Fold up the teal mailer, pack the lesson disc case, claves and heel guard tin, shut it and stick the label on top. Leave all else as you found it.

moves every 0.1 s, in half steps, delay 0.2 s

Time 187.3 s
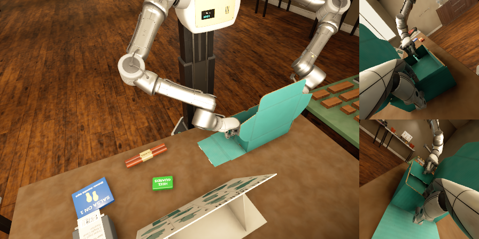C544 R549691413527596505593473526000t518542622i520557624m506549567r489547559e444605431 L606685437481598489586522547015t517468623i518428622m506445574r489453560e670593517

L505504503491500521500m500502499
L502510501
L500514500500498502500
L500518500504498493500
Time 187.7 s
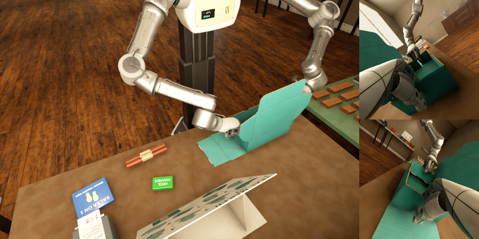C544 R549691413526596505593473526000t518542622i520557624m506549567r489547559e444605431 L606685437470594484583534545018t516469623i518427623m506444575r489453560e669601524

L498522500509498486500e499472463
L498524500512500483500t502484495i501508497e498460449
L500528500514500480500t502484495i501507498
L500530500514498480500t502485496
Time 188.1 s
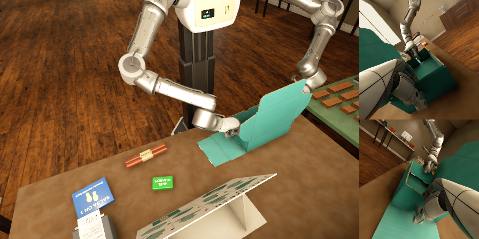C544 R549691413526596505593473526000t518542622i520557624m506549567r489547559e444605431 L606685437479597487585524547016t517468623i518428622m506444574r489453560e670596520

L500532502514498480500t502485496m500503500
L500532502514500480500t501486496
L501530504510500489500t501486497
Lt501486497m500503500
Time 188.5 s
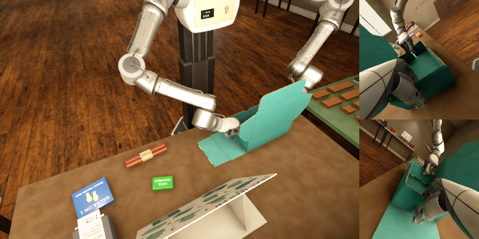C544 R549691413526596505593473526000t518542622i520557624m506549567r489547559e445605431 L606687437498600497588503548011t517467622i519433620m506446572r489453560e667582504

Lt501486497i500501500
Lt501486497
L504524507t501484496i500503500
L504526507503498503500t502482495i501505499
L504530507502498501500t502482494i501505498
